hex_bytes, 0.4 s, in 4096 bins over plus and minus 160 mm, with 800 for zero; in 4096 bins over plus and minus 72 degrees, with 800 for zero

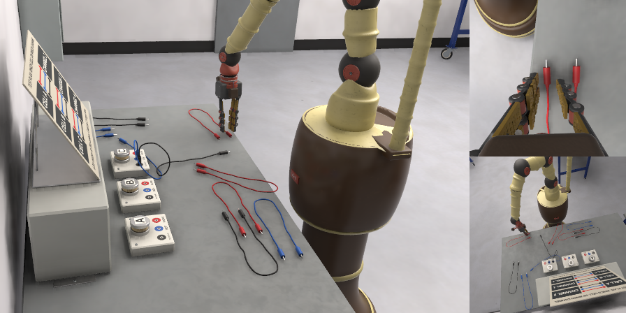R 40 880 1866, 4 100 -7, -88 0 -48, 30. Base. Camera 1736, 4 48 88, 100 -8 0

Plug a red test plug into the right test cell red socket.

7EC7F587A800800800C6C800800800
